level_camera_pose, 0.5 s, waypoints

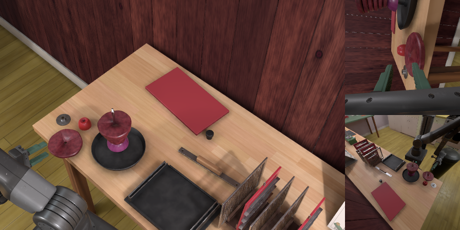R -457 1360 895, 66 24 71, -3 96 -29, 37. Base. Camera 1420, 0 79 61, 100 0 0
R386840474566524571497596471037 B500500500

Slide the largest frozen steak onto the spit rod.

R385852473568502573500600498037
